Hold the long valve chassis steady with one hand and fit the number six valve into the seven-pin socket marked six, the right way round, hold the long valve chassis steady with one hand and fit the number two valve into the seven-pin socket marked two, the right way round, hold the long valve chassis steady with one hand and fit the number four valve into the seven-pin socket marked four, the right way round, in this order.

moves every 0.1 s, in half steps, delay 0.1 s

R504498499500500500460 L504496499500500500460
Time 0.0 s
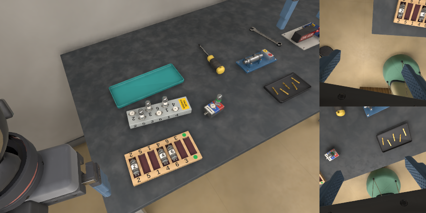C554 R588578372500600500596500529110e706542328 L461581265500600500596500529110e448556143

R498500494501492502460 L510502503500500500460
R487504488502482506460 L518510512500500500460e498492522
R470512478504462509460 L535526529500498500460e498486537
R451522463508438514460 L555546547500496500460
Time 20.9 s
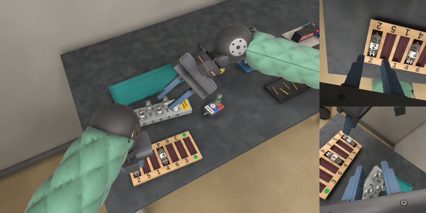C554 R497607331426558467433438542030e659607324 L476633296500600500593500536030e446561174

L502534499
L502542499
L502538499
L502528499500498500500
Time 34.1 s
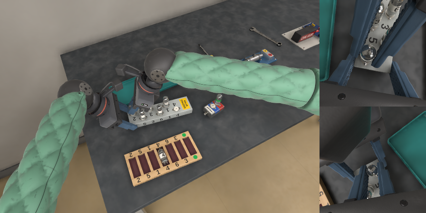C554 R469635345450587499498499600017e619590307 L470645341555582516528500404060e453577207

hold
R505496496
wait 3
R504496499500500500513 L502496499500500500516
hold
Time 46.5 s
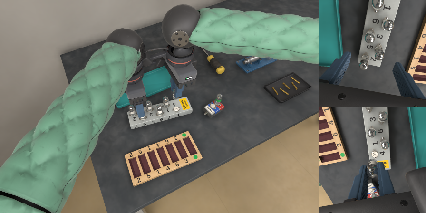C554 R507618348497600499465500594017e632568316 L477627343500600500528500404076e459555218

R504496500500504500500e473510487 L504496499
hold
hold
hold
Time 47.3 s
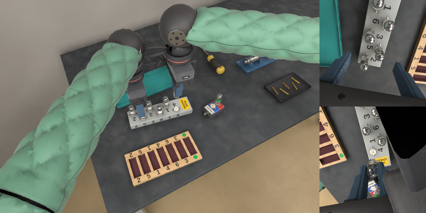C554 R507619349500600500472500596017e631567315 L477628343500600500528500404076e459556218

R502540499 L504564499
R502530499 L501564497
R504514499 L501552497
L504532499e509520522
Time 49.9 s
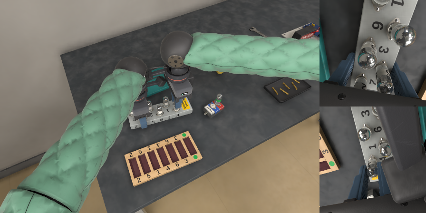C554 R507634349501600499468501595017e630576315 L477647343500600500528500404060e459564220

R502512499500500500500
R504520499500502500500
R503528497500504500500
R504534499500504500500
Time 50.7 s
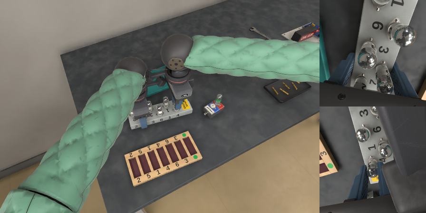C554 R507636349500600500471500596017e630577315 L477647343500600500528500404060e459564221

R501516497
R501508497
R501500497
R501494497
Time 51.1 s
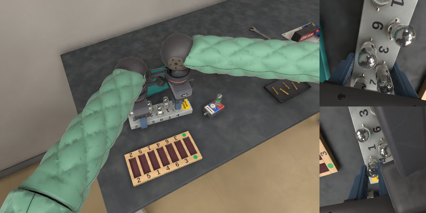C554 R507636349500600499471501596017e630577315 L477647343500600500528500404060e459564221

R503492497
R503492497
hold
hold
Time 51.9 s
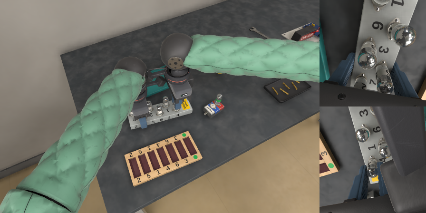C554 R507635349501600499471501596017e631577315 L477647343501600500528500404060e459564220

R501494497500502500513 L502496499501500502516
L502496499
hold
R504496499
hold
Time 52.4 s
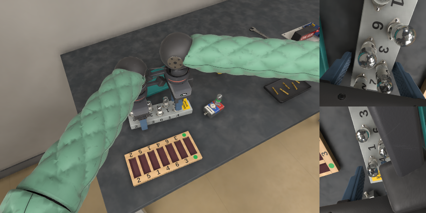C554 R507635349501600499472501596030e630577315 L477647343500600500528500404076e459564220

hold
R501494497 L502492499
R501482497 L502482499
R504462499 L503462497
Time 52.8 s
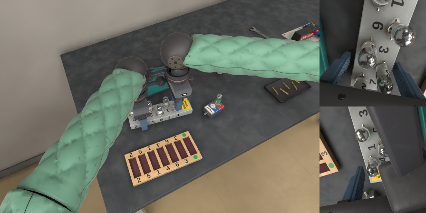C554 R507635349501600499472501596030e630577315 L477647343500600500528500404076e459564220

R504434499 L503432497
R503416497 L502406499e507476508
R503406497 L502392499e510464509
R504420499 L504400499e510470509
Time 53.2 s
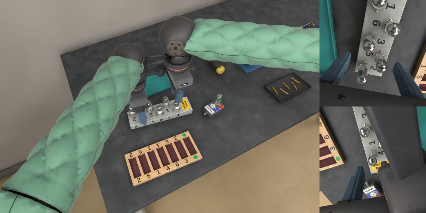C554 R507622349501600499472501596030e630571315 L477633343500600500528500404076e459559218

R504446499 L502428499
R502474499 L500458500
R502490499 L502484499
hold
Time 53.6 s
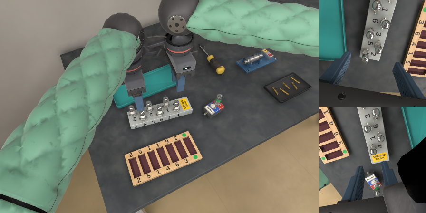C554 R507610349501600499472501596030e630565314 L477618343500600500528500404076e459553217

L503496497
hold
hold
hold
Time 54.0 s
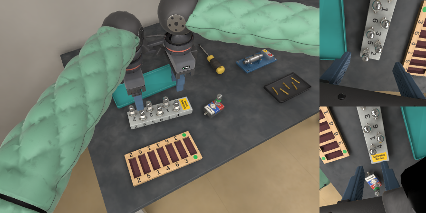C554 R507610349501600499472501596030e630565314 L477617343500600500528500404076e459553217

hold
L504496499
R503496497
L504496499
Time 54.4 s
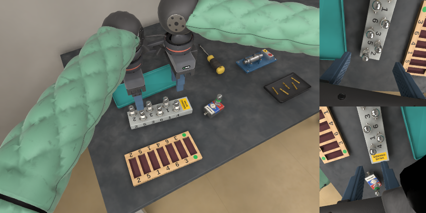C554 R507610349501600499472501596030e630565314 L477617343500600500528500404076e459553217

hold
R504496499
hold
hold
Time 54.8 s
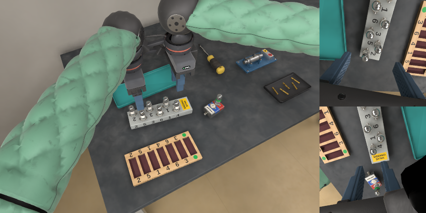C554 R507610349501600499472501596030e630565314 L477617343500600500528500404076e459553217

done
